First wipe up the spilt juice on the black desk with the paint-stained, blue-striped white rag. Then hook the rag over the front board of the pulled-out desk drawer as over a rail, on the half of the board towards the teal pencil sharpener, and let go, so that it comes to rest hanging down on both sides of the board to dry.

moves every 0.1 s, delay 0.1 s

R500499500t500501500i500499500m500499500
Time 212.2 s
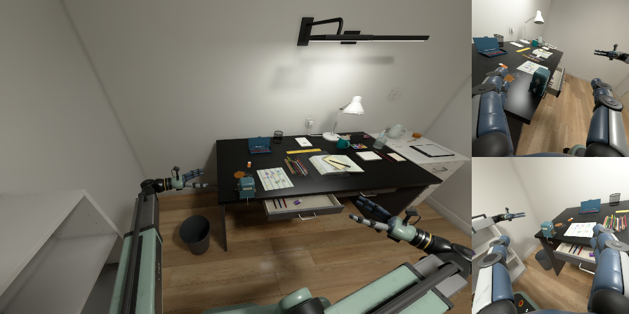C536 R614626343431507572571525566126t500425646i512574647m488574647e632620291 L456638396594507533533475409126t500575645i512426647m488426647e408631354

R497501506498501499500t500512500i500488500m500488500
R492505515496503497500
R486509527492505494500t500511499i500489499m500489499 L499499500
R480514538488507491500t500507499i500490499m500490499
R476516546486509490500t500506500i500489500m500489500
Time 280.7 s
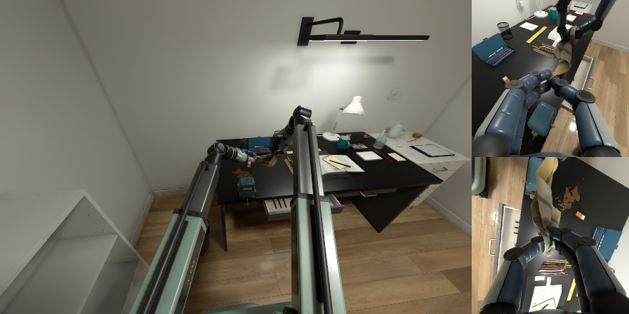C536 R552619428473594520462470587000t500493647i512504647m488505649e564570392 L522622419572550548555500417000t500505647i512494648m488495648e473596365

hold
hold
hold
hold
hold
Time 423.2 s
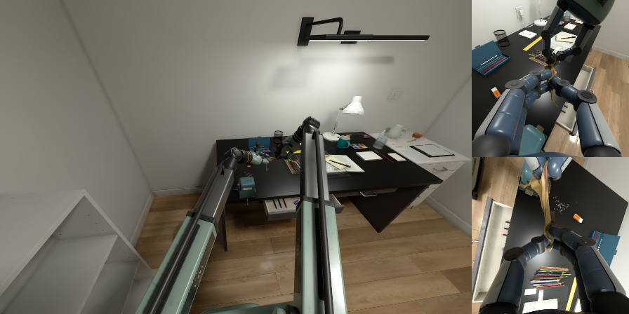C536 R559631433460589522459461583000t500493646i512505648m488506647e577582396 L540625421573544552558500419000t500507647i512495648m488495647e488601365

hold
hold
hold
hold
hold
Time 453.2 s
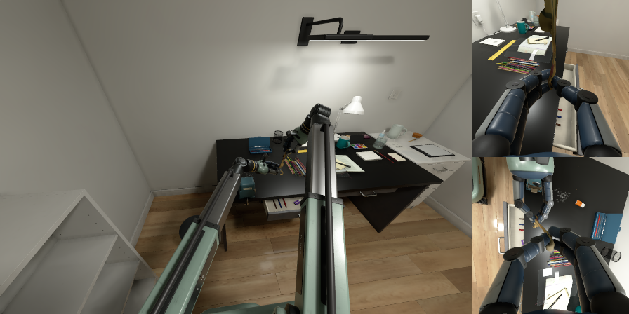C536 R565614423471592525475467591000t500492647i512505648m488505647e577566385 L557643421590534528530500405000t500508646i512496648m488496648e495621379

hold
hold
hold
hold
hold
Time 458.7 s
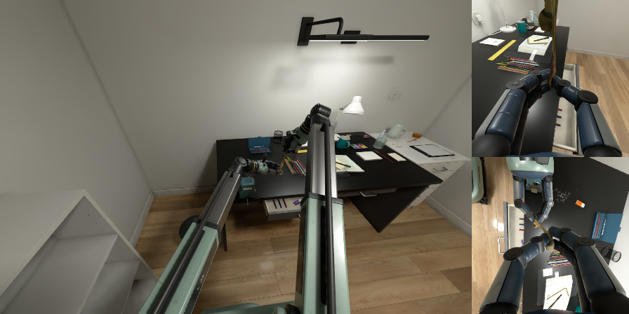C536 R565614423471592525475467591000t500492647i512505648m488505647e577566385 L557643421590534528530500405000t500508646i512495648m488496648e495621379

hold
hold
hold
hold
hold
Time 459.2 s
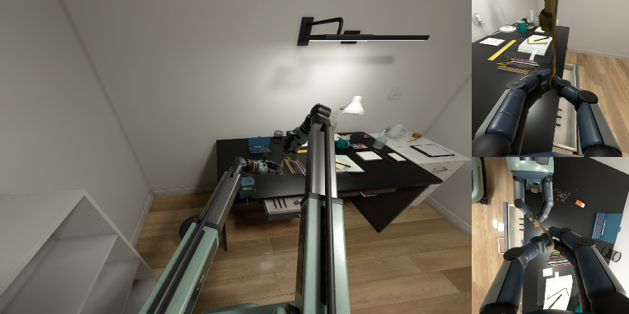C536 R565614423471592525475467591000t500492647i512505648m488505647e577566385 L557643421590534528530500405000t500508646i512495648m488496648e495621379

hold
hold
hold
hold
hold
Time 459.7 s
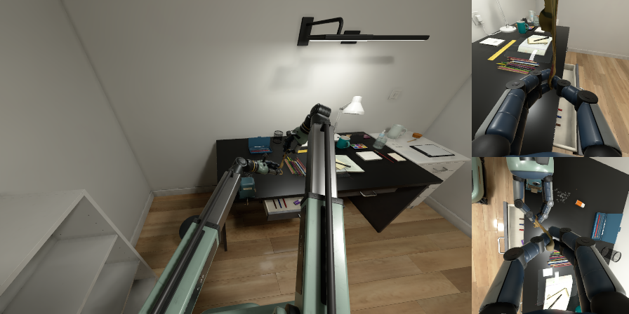C536 R565614423471592525475467591000t500492647i512505648m488505647e577566385 L557643421590534528530500405000t500508646i512495648m488496648e495621379

hold
hold
hold
hold
hold
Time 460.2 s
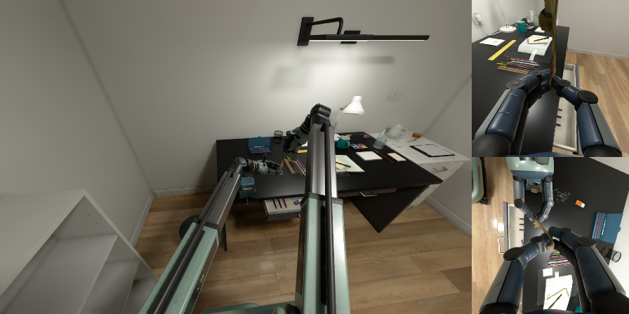C536 R565614423471592525475467591000t500492647i512505648m488505647e577566385 L557643421590534528530500405000t500508646i512495648m488496648e495621379

hold
hold
hold
hold
hold
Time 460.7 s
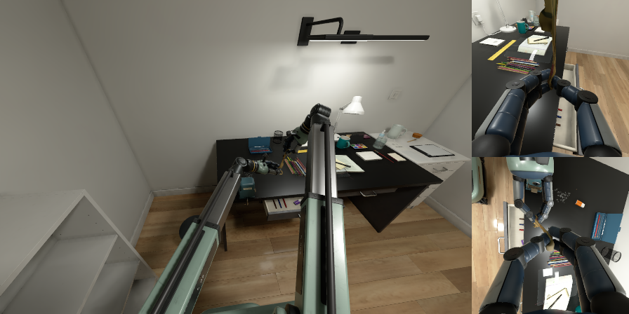C536 R565614423471592525475467591000t500492647i512505648m488505647e577566385 L557643421590534528530500405000t500508646i512495648m488496648e495621379

hold
hold
hold
R501498500499503501500
R501499500498507502500
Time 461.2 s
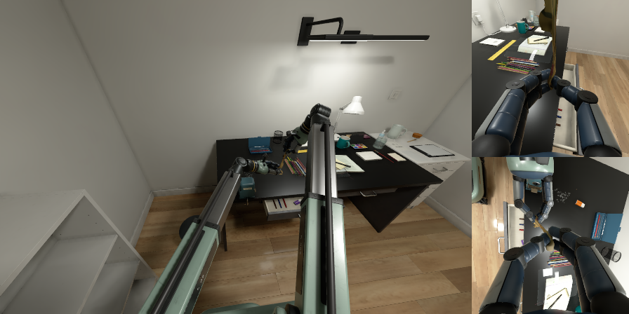C536 R565614423471592525475467591000t500492647i512505648m488505647e577566385 L557643421590534528530500405000t500508646i512495648m488496648e495621379

R502501500497513503500
R503501500497517504500
R504502501496519504500
R504502501496520504500
R504503501496521504500
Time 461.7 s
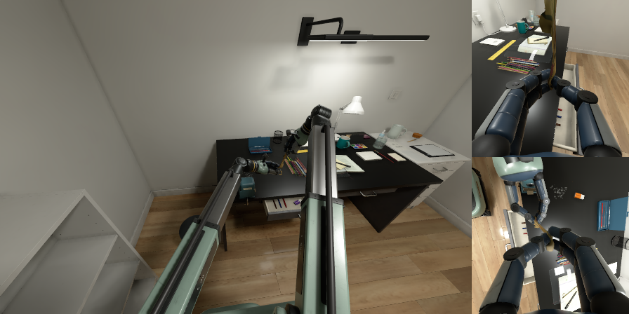C536 R567615423471592527497471596000t500492647i512505648m488505647e577567384 L557643421590534528530500405000t500508646i512495648m488496648e495622379

R503503501496521505500
R503503500496521505500
R503503501496521505500
R504503501496521504500
R504503501495521504500
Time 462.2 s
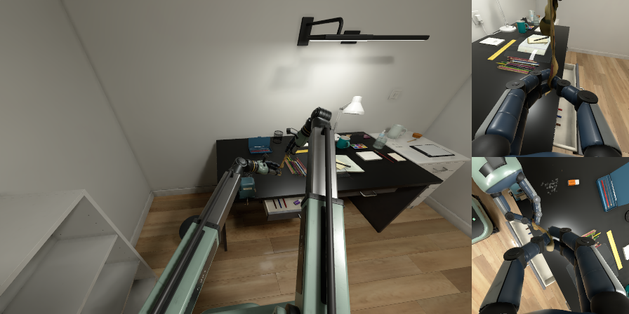C536 R569617424474592530529478593000t500492647i512505648m488505647e577569383 L557644421590534528530500405000t500507646i512495648m488496648e495622379

R504504501496521504500
R505505501496522504500
R508508502497522504500
R511510502498522504500
R513513503498521503500
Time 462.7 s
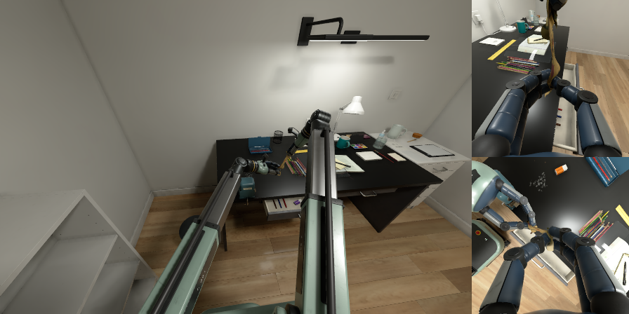C536 R571619425478592532558486580000t500492647i512505648m488505647e577571383 L557644421590534528530500405000t500507646i512495648m488496648e495622379

R514513503498521502500
R513514503498522502500
R512514503499522502500
R510514502499520502500
R509514502499518502500
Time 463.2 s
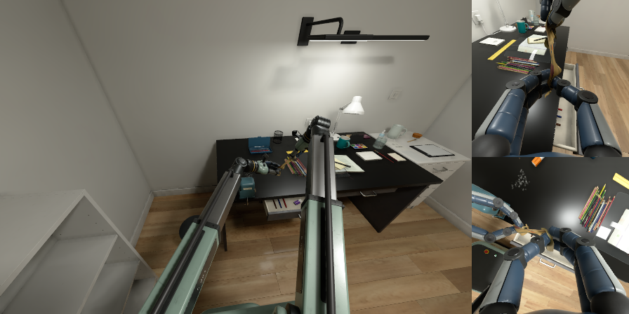C536 R577626427486592536581490557000t500492647i512505648m488505647e578576382 L557644421590534528530500405000t500507646i512495648m488496648e495622379

R509517502500515500500
R509522503501513498500
R508526503501512497500
R506527502501511496500
R504528501502510496500
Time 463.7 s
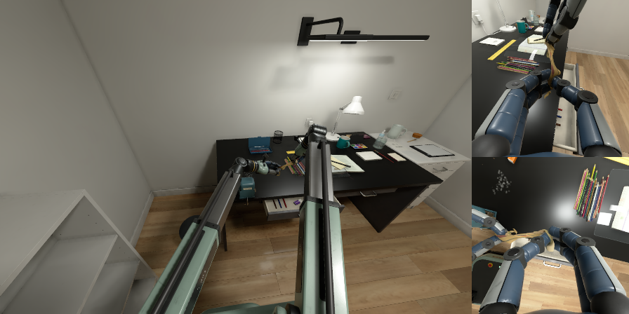C536 R581635428494592538592490539000t500492647i512505648m488505647e578583381 L557644421590534528530500405000t500507646i512495648m488496648e495622379

R501528500502509496500
R498529500503507495500
R495528499503505494500
R494527498502504494500 L499499499
R494523498502504494500
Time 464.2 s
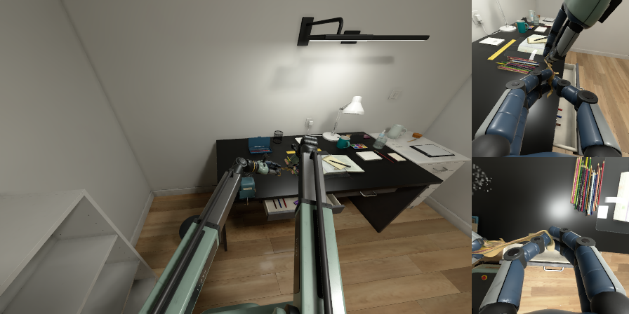C536 R581648428505591541594482528000t500492647i512505648m488505647e572595379 L557644421590534528530500405000t500508646i512495648m488496648e495622380

R495516499
hold
hold
hold
hold
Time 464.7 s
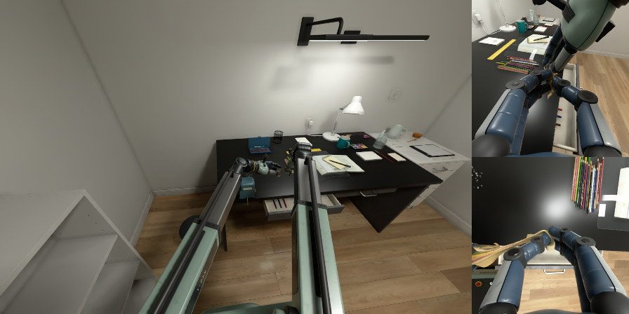C536 R580653428510590542594478525000t500492647i512505648m488505647e568601378 L558644421590534528530500405000t500508646i512495648m488496648e495622379

hold
hold
hold
hold
hold
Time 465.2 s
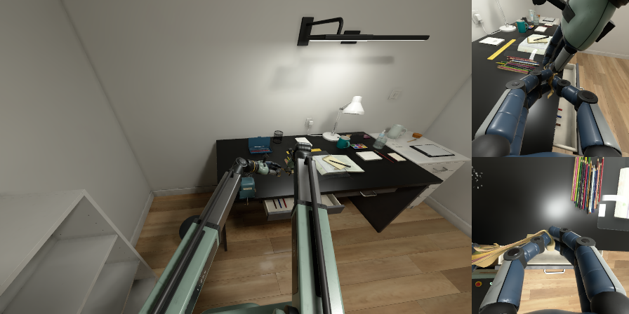C536 R580653428510590542594478525000t500492647i512505648m488505647e568601378 L558644421590534528530500405000t500508646i512495648m488496648e495622379

hold
hold
R500499499499499502500
R498499499499498505500
R498499499499496508500
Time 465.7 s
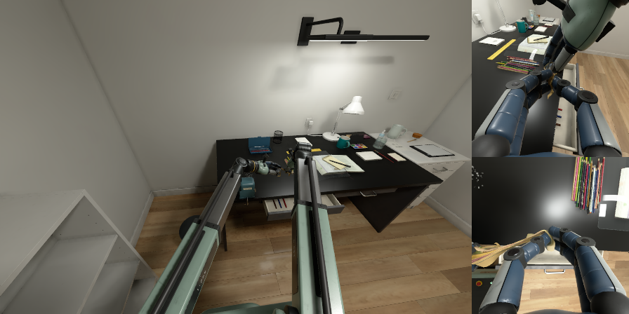C536 R580653427509590542594479526000t500492647i512505648m488505647e568601378 L558644421590534528530500405000t500508646i512495648m488496648e495622379

R497498499499496509500
R497498499499496508500
R496498499499496507500t500506497i500496498
Rt500501498i500501499m500502499
Rt500491499i500511499m500511500
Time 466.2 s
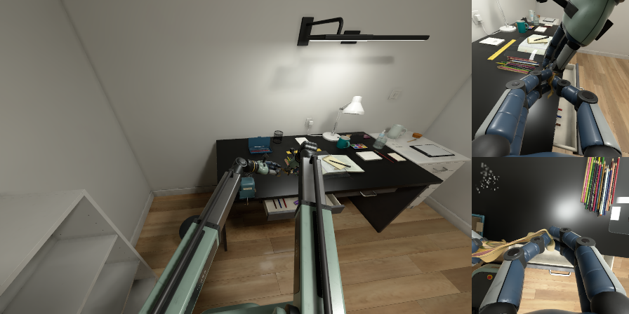C536 R578653427496591541595490531000t500492647i512505648m488505647e573600378 L557644421590534528530500405000t500507646i512495648m488496648e495622379

Rt500484499i500517499m500517500
Rm500516500
Ri500511500m500510500
Rt500496500i500505500
hold
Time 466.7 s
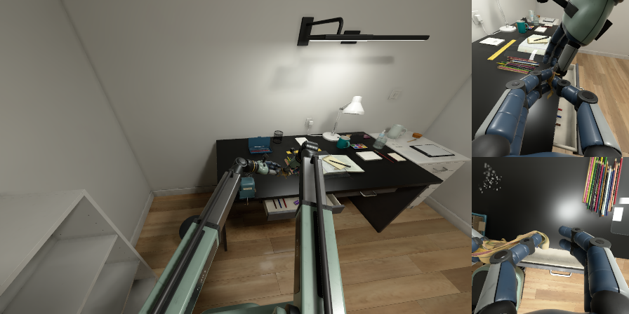C536 R578653427495591541594491532028t500477646i512522647m488522647e574600378 L557644421590534528530500405000t500507646i512495648m488496648e495622379

R500498499t500495500i500505500m500505500
R504499499500497502500t500495500i500505500m500505500
R509499499501492503500
R516499500502487505500
R520500499504483507500m500501500
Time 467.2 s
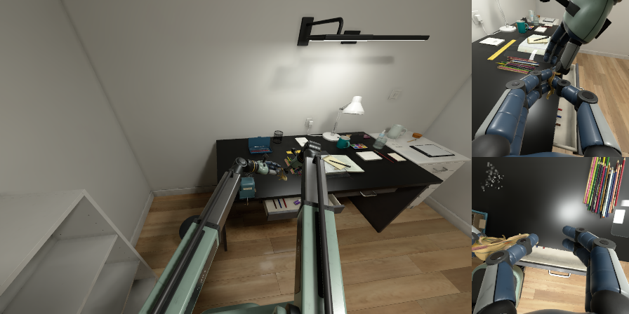C536 R580653427491591541593493537038t500472646i512527647m488527647e577600379 L557644421590534528530500405000t500507646i512495648m488496648e495622379

R519502498505481508500
R514505497506479508500
R507508496507479506500
R501511495508480505500
R496514494509480505500
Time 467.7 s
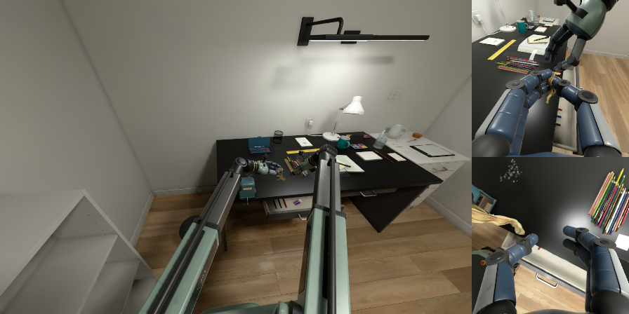C536 R586655426469586542579498562039t500471646i512528647m488528647e593604378 L557644421590534528530500405000t500507646i512495648m488496648e495622379

R494515493510480506500
R493515493510480506500
R493515494510480505500
R493514494510481505500
R493514495509482505500
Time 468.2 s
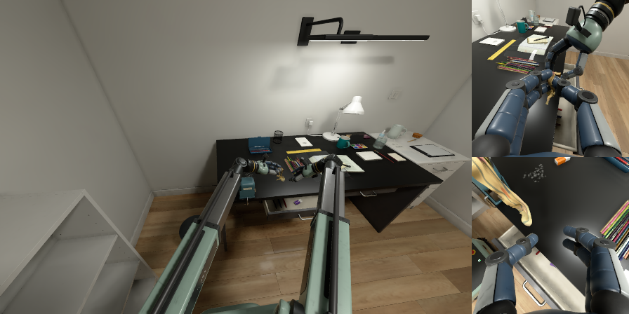C536 R583662423450576541558493582039t500471646i512528647m488528647e601614376 L557644420590534528530500405000t500507646i512495648m488496648e495622379

R495511495507486504500
R496508496505489503500
hold
R498501499
hold
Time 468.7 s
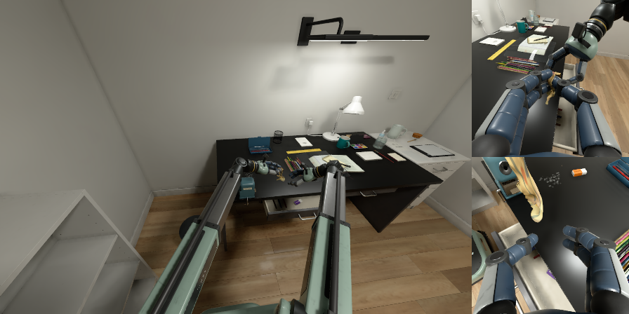C536 R581666422440570538543488590039t500471646i512528647m488528647e605622377 L557644421590534528530500405000t500507646i512495648m488496648e495622379

hold
hold
hold
hold
hold
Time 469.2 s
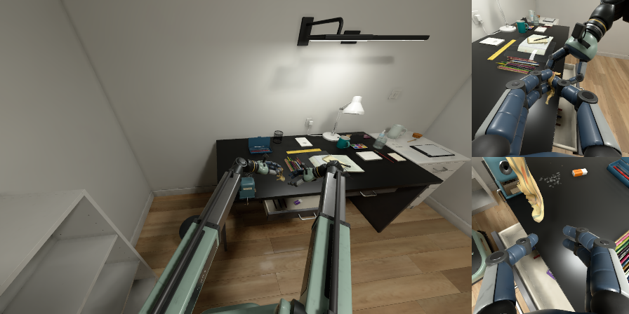C536 R581666422440570538543488590039t500471646i512528647m488528647e605622377 L557644421590534528530500405000t500507646i512496648m488496648e495622379

hold
hold
hold
hold
hold
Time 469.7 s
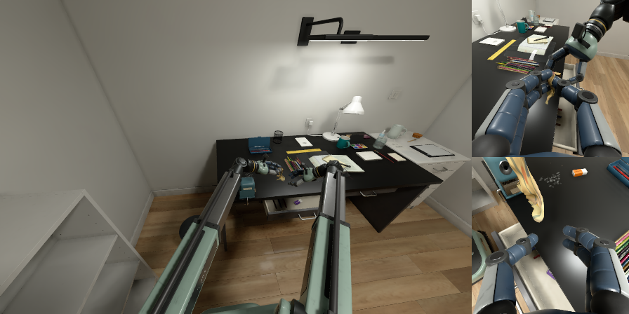C536 R581666422440570538543488590039t500471646i512528647m488528647e605622377 L557644421590534528530500405000t500507646i512496648m488496648e495622379

hold
hold
hold
hold
hold
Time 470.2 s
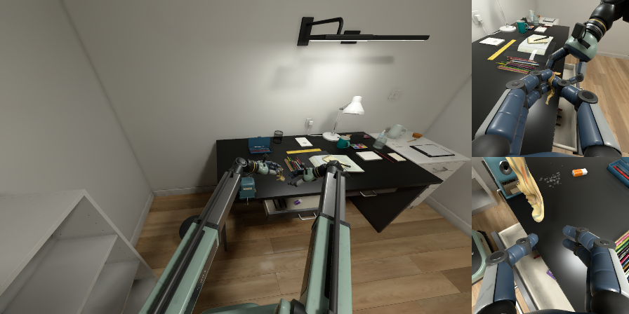C536 R581666422440570538543488590039t500471646i512528647m488528647e605622377 L557644421590534528530500405000t500507646i512496648m488496648e495622379

hold
hold
hold
hold
hold
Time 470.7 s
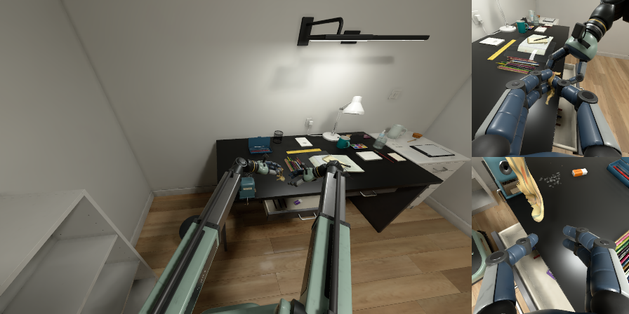C536 R581666422440570538543488590039t500471646i512528647m488528647e605622377 L557644421590534528530500405000t500507646i512496648m488496648e495622379

hold
hold
hold
hold
hold
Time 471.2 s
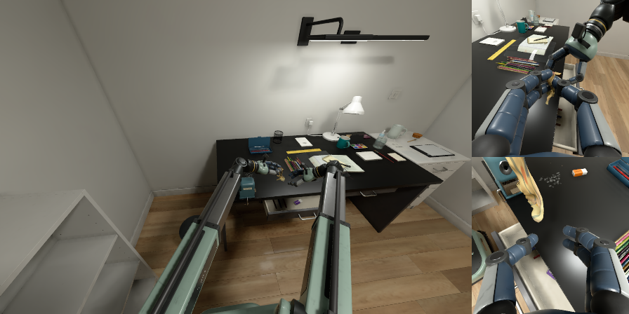C536 R581666422440570538543488590039t500471646i512528647m488528647e605622377 L557644421590534528530500405000t500507646i512496648m488496648e495622379

hold
hold
hold
hold
hold
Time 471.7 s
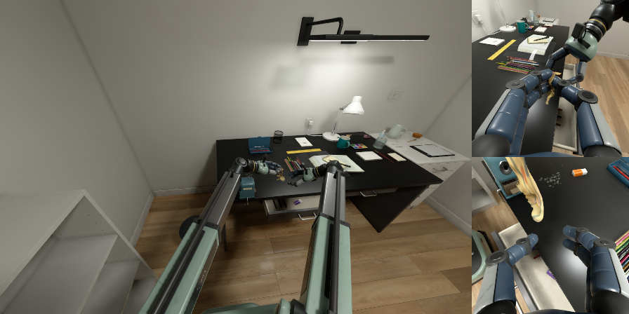C536 R581666422440570538543488590039t500471646i512528647m488528647e605622377 L557644421590534528530500405000t500508646i512496648m488496648e495622379

hold
hold
hold
hold
hold
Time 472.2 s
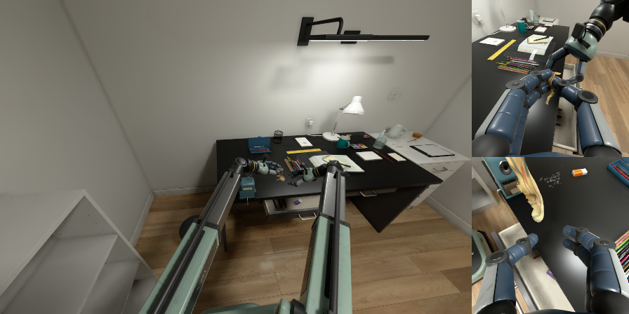C536 R581666422440570538543488590039t500471646i512528647m488528647e605622377 L557644421590534528530500405000t500508646i512496648m488496648e495622379

hold
hold
hold
hold
hold
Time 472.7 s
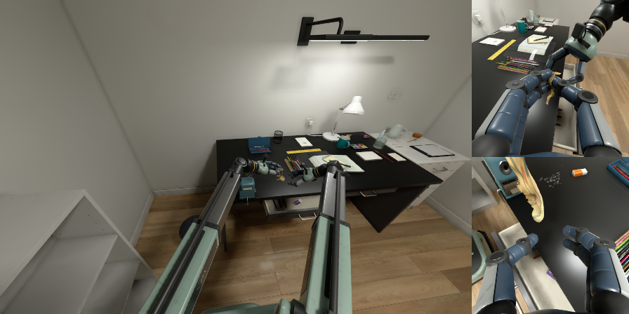C536 R581666422440570538543488590039t500471646i512528647m488528647e605622377 L557644421590534528530500405000t500508646i512496648m488496648e495622379

hold
hold
hold
hold
hold
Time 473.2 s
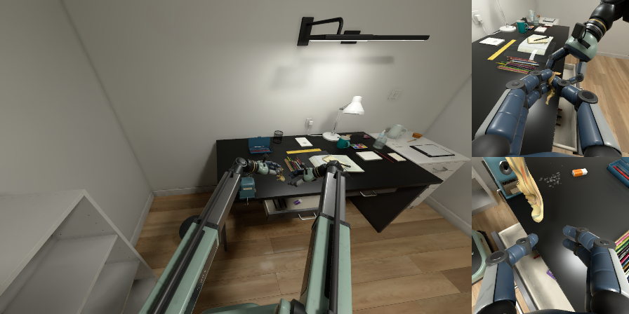C536 R581666422440570538543488590039t500471646i512528647m488528647e605622377 L557644421590534528530500405000t500508646i512496648m488496648e495622379

hold
hold
hold
hold
hold
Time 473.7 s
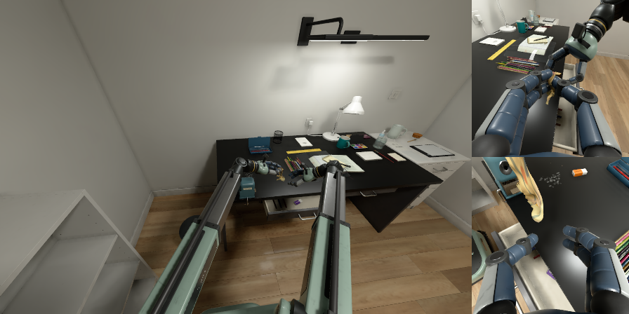C536 R581666422440570538543488590039t500471646i512528647m488528647e605622377 L557644421590534528530500405000t500508646i512496648m488496648e495622379

hold
hold
hold
hold
hold
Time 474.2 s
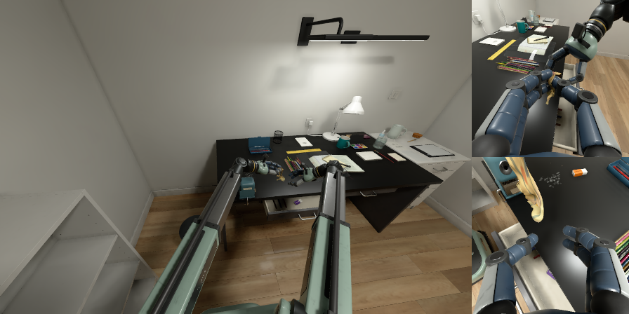C536 R581666422440570538543488590039t500471646i512528647m488528647e605622377 L557644421590534528530500405000t500508646i512496648m488496648e495622379

hold
hold
hold
hold
hold
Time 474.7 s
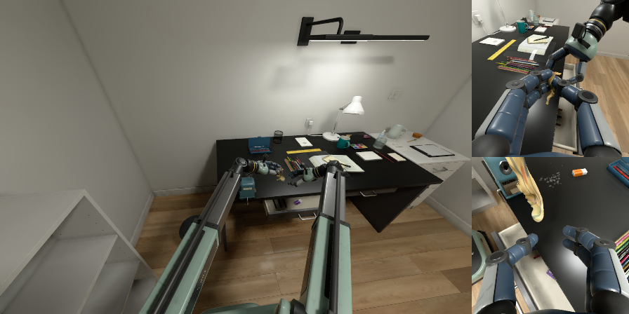C536 R581666422440570538543488590039t500471646i512528647m488528647e605622377 L557644421590534528530500405000t500508646i512496648m488496648e495622379

hold
hold
hold
hold
hold
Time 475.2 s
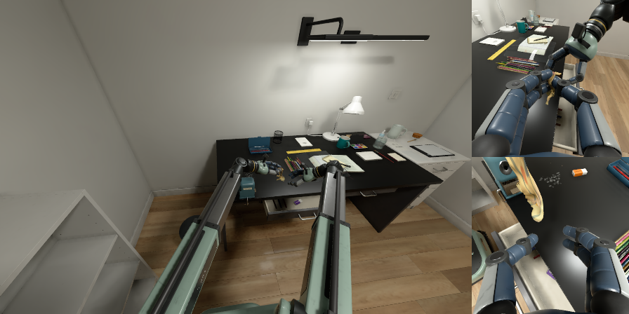C536 R581666422440570538543488590039t500471646i512528647m488528647e605622377 L557644421590534528530500405000t500508646i512496648m488496648e495622379

hold
hold
hold
hold
hold
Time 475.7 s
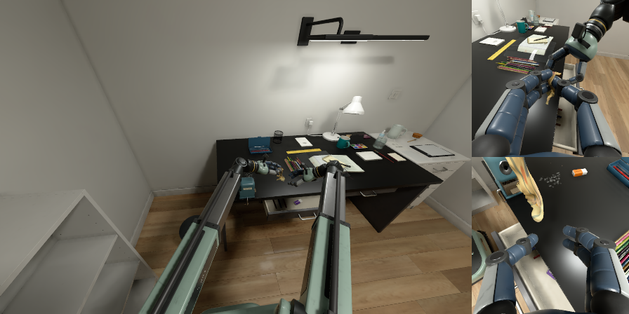C536 R581666422440570538543488590039t500471646i512528647m488528647e605622377 L557644421590534528530500405000t500508646i512496648m488496648e495622379

hold
hold
hold
hold
hold
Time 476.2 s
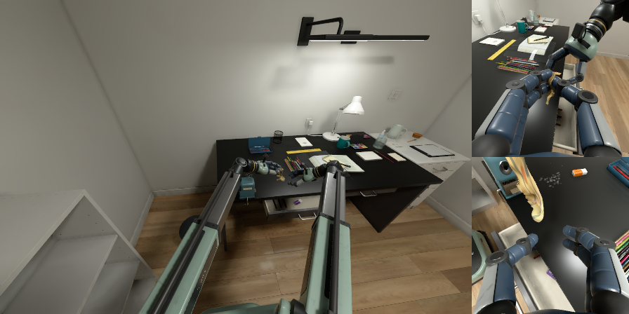C536 R581666422440570538543488590039t500471646i512528647m488528647e605622377 L557644421590534528530500405000t500508646i512496648m488496648e495622379

hold
hold
hold
hold
hold
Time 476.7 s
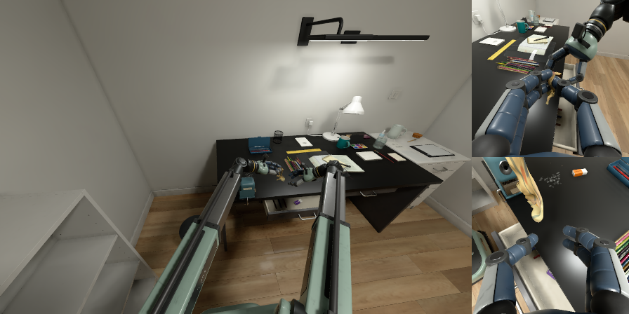C536 R581666422440570538543488590039t500471646i512528647m488528647e605622377 L557644421590534528530500405000t500508646i512496648m488496648e495622379

hold
hold
hold
hold
hold
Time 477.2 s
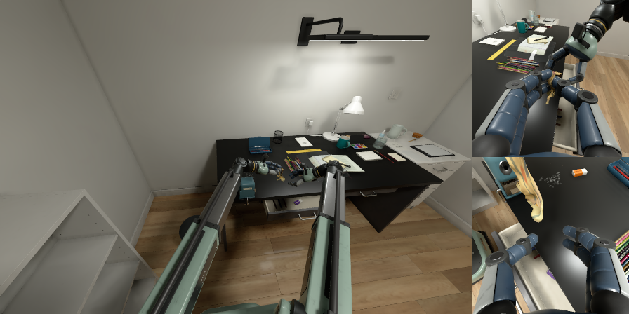C536 R581666422440570538543488590039t500471646i512528647m488528647e605622377 L557644421590534528530500405000t500508646i512496648m488496648e495622379

hold
hold
hold
hold
hold
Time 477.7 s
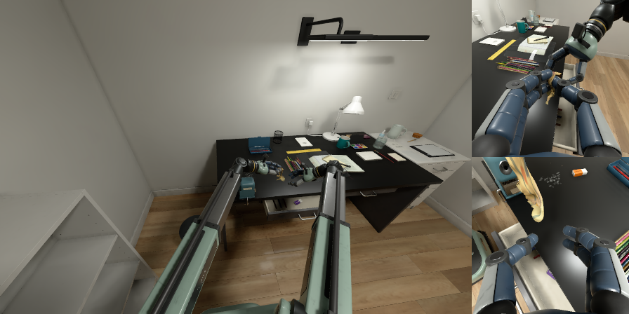C536 R581666422440570538543488590039t500471646i512528647m488528647e605622377 L557644421590534528530500405000t500508646i512496648m488496648e495622379

hold
hold
hold
hold
hold
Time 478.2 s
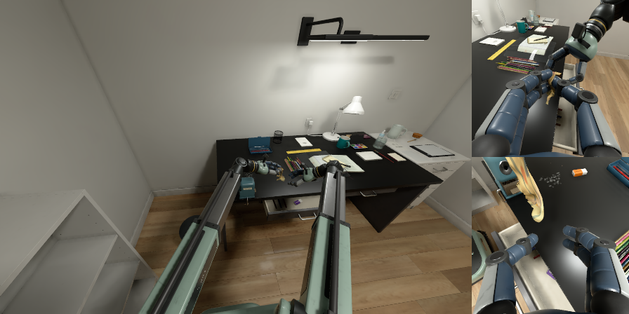C536 R581666422440570538543488590039t500471646i512528647m488528647e605622377 L557644421590534528530500405000t500508646i512496648m488496648e495622379

hold
hold
hold
hold
hold
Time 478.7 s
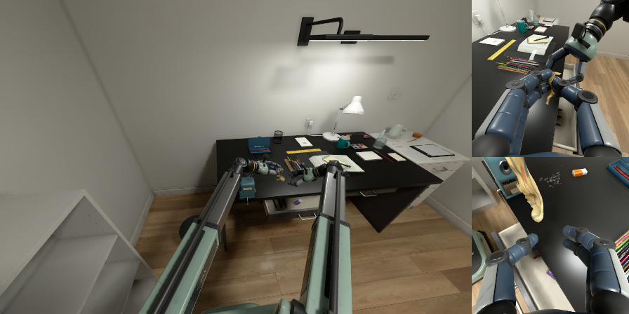C536 R581666422440570538543488590039t500471646i512528647m488528647e605622377 L557644421590534528530500405000t500508646i512496648m488496648e495622379

hold
hold
hold
hold
hold
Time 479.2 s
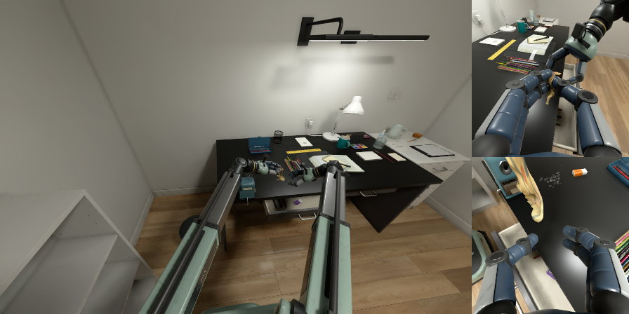C536 R581666422440570538543488590039t500471646i512528647m488528647e605622377 L557644420590534528530500405000t500508646i512496648m488496648e495622379

hold
hold
hold
hold
hold
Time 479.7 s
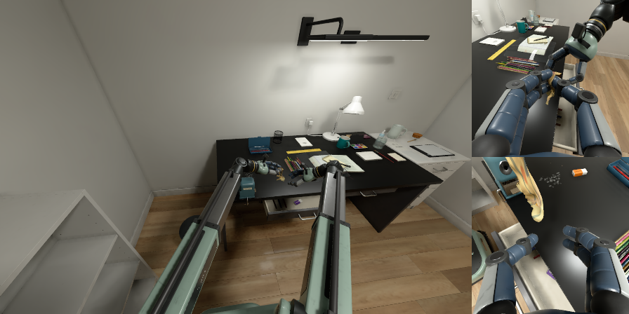C536 R581666422440570538543488590039t500471646i512528647m488528647e605622377 L557644421590534528530500405000t500508646i512496648m488496648e495622379

hold
hold
hold
hold
hold
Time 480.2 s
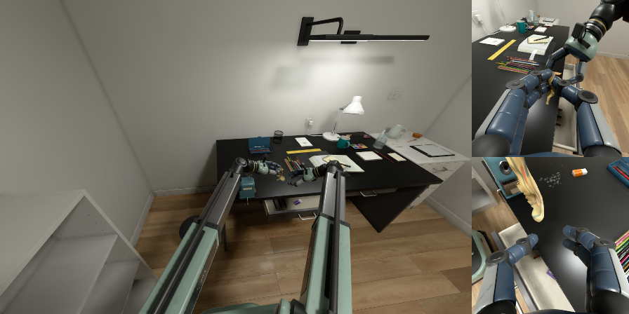C536 R581666422440570538543488590039t500471646i512528647m488528647e605622377 L557644421590534528530500405000t500508646i512496648m488496648e495622379

hold
hold
hold
hold
hold
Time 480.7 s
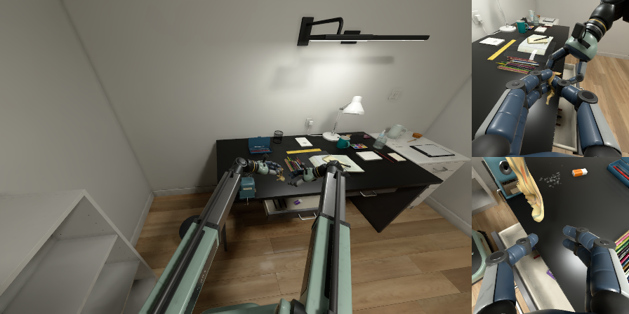C536 R581666422440570538543488590039t500471646i512528647m488528647e605622377 L557644421590534528530500405000t500508646i512496648m488496648e495622379

hold
hold
hold
hold
hold
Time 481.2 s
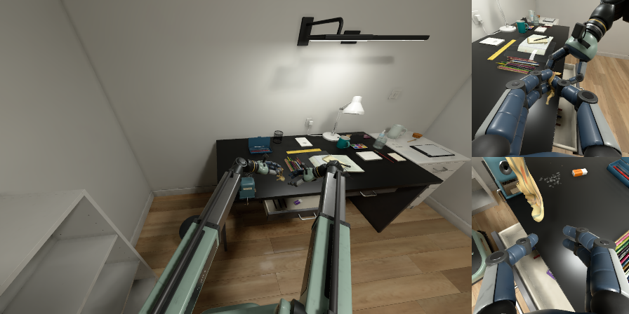C536 R581666422440570538543488590039t500471646i512528647m488528647e605622377 L557644421590534528530500405000t500508646i512496648m488496648e495622379

hold
hold
hold
hold
hold
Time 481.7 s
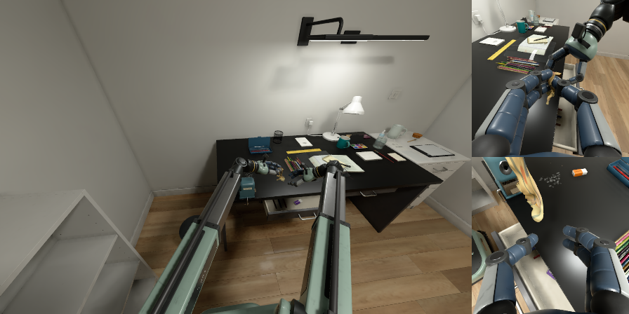C536 R581666422440570538543488590039t500471646i512528647m488528647e605622377 L557644421590534528530500405000t500508646i512496648m488496648e495622379

hold
hold
hold
hold
R510499496500499499500t500492500i500508500m500508500 L501499498498497501500
